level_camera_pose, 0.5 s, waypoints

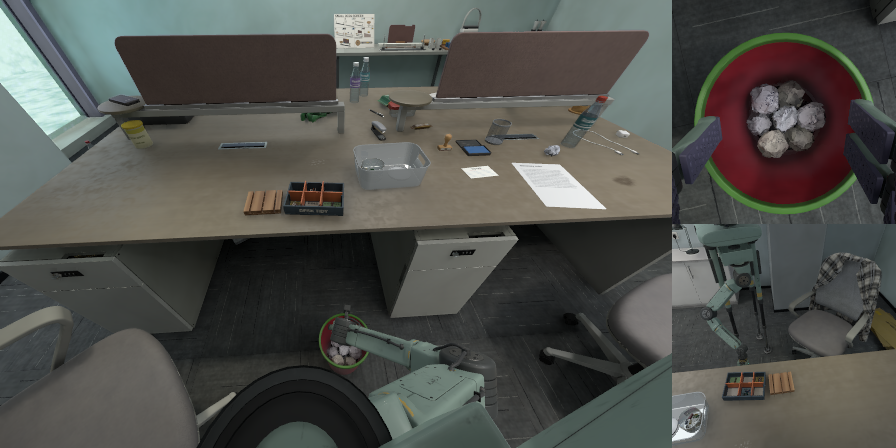R 37 981 367, 6 93 37, 99 0 -16, 90. Base. Camera 1336, 0 72 70, 100 0 0
R509745342506593537599500484090 B500500500

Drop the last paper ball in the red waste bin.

done
